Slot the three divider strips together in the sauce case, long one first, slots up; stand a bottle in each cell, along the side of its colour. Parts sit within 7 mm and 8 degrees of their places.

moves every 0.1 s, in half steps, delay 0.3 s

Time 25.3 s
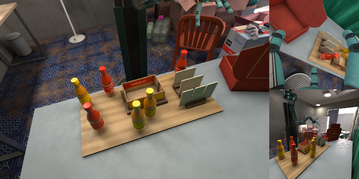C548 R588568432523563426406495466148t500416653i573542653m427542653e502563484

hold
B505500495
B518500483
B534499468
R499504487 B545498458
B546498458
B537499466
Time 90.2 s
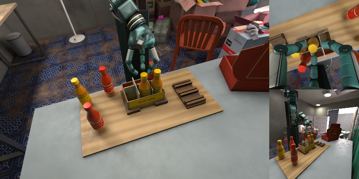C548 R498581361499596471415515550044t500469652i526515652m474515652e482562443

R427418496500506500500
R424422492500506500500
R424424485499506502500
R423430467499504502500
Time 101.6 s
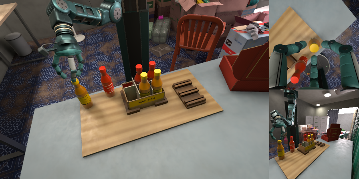C548 R427591360484594470445517582044t500470652i526515652m474515653e465560443

R500512500t500505500i496497500m505497500
Rt500505500i496497500m505497500
Rt500505500i495497500m501500500
R500500500t500505500i495497500
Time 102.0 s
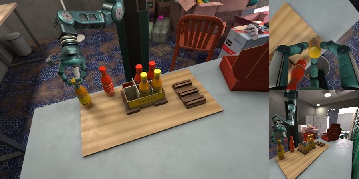C548 R428599360483594470445516582031t500476652i521512653m480511653e466560444

Rt500502499i497498498m504498498
Rt500510495i486492492m517490492
Rt500516491i478488486m525486485
Rt500516491m523487486
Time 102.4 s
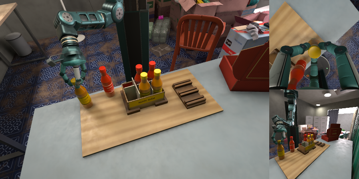C548 R428599360483594470445517582024t500481653i518510653m481511653e466560444

hold
hold
Rt500515493
hold
R500498500
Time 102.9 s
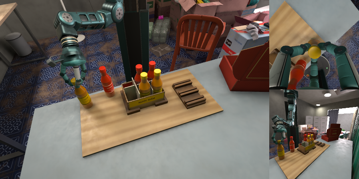C548 R428599360484594470445516582021t500482651i517510652m484509652e466560444

hold
hold
R500488500
R502476501
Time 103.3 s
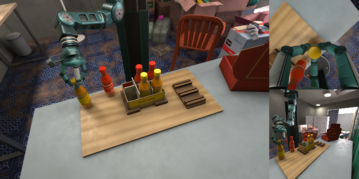C548 R428599360484594470445516582020t500482651i517510652m484509652e466560444

R506460499500496500500t500516492i477488486m523487486
R516448498500492500500t500518490i475486483m526485483
R536442492503488499500t500521489i472485481m528484481
R558442487503486499500t500522488i471484480m529483479
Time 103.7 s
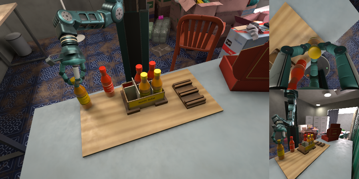C548 R428597360484594470445516582020t500483651i516510652m484509652e466560444

R578442482504482500500i471484480
R591442480504478500500t500521488i471485480
R598444480504478500500
R600448481503478499500
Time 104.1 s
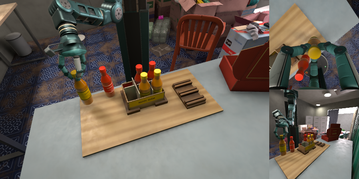C548 R437585358487595470437515576019t500483651i516509652m484509652e467559439

R602452485504478498500
R602454489504478498500
R599462497506478499500
R592468505504480500500
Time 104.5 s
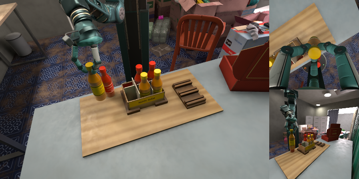C548 R458574354491595471425513565019t500483651i516509652m484509652e471557432

R577478514503484499500
R560488517501488498500i471485480
R538500515501492498500i471485480
R521506511i471485480
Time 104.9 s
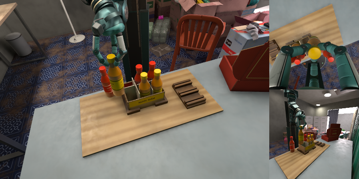C548 R477567353495596474417510555019t500483651i516509652m484509652e475556428

R508504505500498500500i471485480
Ri471485480m529484479
Ri471485480m529484479
R499498502i471485480m529484479
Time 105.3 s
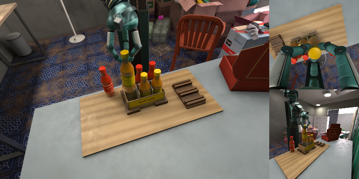C548 R487567356497597474414510550019t500483651i516509652m484509652e479557430

R499500502i471485480m529484479
R501508503499500497500i471485480m529484479
R501516503i471485480m529484479
R501520503499500497500i471485480m529484479
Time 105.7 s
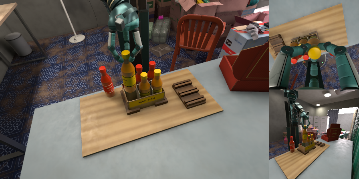C548 R487567356497596474414510549019t500483651i516509652m484509652e478557429

R501522503i471485480m530484479
R501530503i471485480m530484479
R499542502i471485480m530484479
R499552502i471485480m529484479
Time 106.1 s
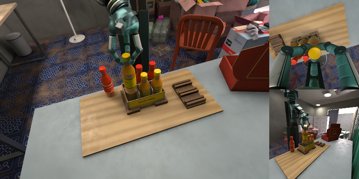C548 R487570357498596474414512549019t500483651i516509652m484509652e478558432

R500554500i471485480m529484479
R500556500i471485480m530484479
R499556502i471486480m530484479
R499554502i471486480m530484479
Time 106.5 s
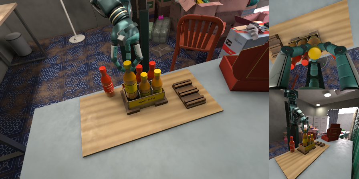C548 R487581357499597474414512549019t500483651i516509652m485509652e479560438

R499550502t500516492i477489486m523488486
R500538500t500506497i492496496m508496496
R500522500t500499500i501500500m499500500
R502508501t500499500
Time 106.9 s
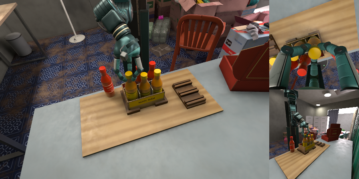C548 R487592357499597474414512549019t500483651i516509652m485509652e479561442

Rt500498500i501501500m499501500
Rt500498500i501501500m499501500
Rt500494500i505503500m494503500
R500502500t500492500i507504500m493504500
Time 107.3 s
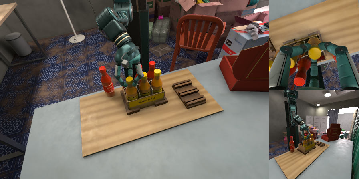C548 R487598356499596473414512549023t500481652i518510652m483510652e480562444

Rt500494501i505503500
R499502502m497502500
R501502503
Rt500499500
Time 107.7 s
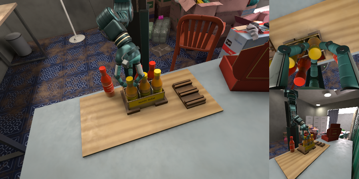C548 R487598357499596474414512549033t500476652i522513652m479512652e480562444

hold
hold
R500478500
R498454499t500497500i502501500m498501500
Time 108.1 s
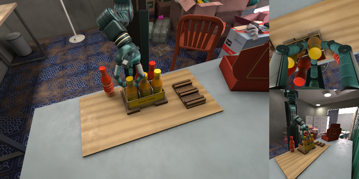C548 R487599357499596474414512549040t500472652i524514652m476514652e480562444

R494442501500504500500
R487444509500506500500t500498500m498501500
R463454524497512501500
R439466539497516501500
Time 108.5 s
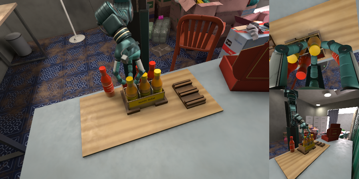C548 R487592357499596473414512549042t500471652i525514652m475514652e480562443

R420480553498520499500
R409492560498522499500
R409502560497522501500
R415508555497520501500
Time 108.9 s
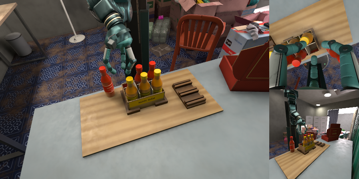C548 R477583363496596472419513557044t500469652i526515652m474515653e478562445

R436514540497516501500
R460520524499512502500
R482516512
hold
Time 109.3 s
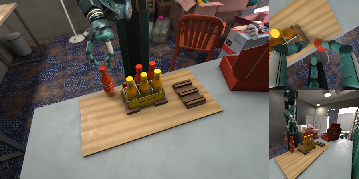C548 R457584376492595470430516569045t500469652i526515652m474515653e477564456

hold
hold
R499518497
R499538497t500503500i498499500m503499500
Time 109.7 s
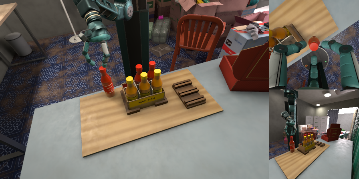C548 R455586378491595471431515571045t500469652i526515652m474515653e478564458

R501552498t500505500i496498500m504497500
R501552498
R500540500t500505500i496498500m504497500
R500524500t500505500i496498500m504497500
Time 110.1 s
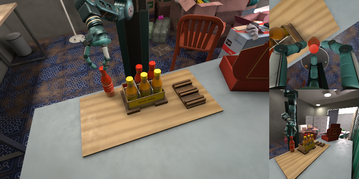C548 R455593377491595471431515571041t500472652i525514652m475514653e479564460

R500510500t500505500i496498500m504497500
Rt500505500i496498500m505497500
Rt500505500i496498500m505497500
Rt500505500i496498500m501500500
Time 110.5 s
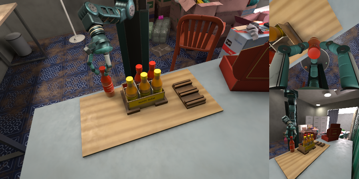C548 R455599377491595471431515571029t500478652i520512652m480511653e480565462

Rt500499500i496498500
Rt500502499i499499499m503498498
Rt500511495i489493494m516491493
Rt500519491i481489488m524486486
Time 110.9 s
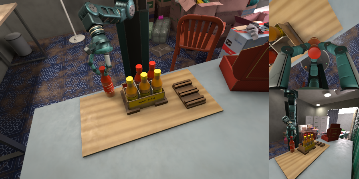C548 R455599377491595471431515571024t500481653i518510653m482511653e480565462

Rt500518491i479488488
hold
hold
hold
R500498500
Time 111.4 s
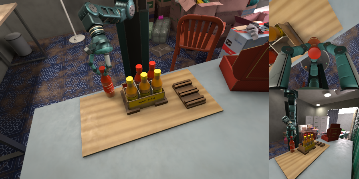C548 R455599377491595471431515571020t500483652i516509652m484509652e480565462

hold
R500496500
hold
hold
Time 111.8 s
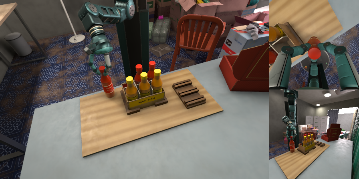C548 R455599377491595471431515571020t500483652i516509652m484509652e480565462

R500488500
R500474500
R503454499500498500500
R508436498503496499500t500518491i479488487m523486486
R522424495503496499500t500520489i476486484m526485483
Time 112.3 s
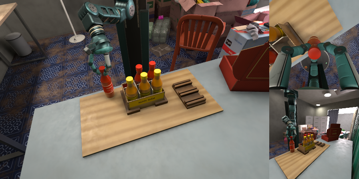C548 R455598377491595471431515571020t500483652i516509652m484509652e480565461

R536418492504494500500t500522487i473485481m528483480
R554422487506492499500t500523486i472484480m530482479
R567430484506492499500t500523487m529483479
R573442483506494499500m529483479
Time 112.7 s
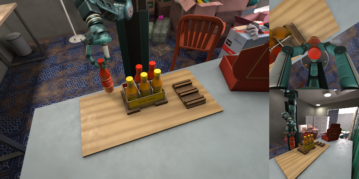C548 R458584376492596472430514570020t500483652i516509652m484509652e477564454

R570452483506494499500
R562462485504494500500
R550474489
R531488492501498498500
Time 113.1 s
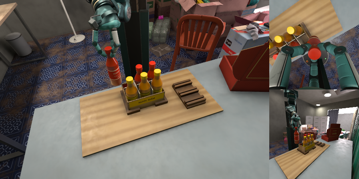C548 R470572373493597475426512567019t500483652i516509651m484509652e476562446

R518500495501498498500
R507502500
hold
hold
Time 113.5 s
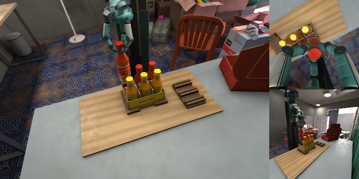C548 R481566370494597478424510565019t500483652i516509651m484509652e478561439

hold
R500508500497500501500
R500518500496500500500
R500520500
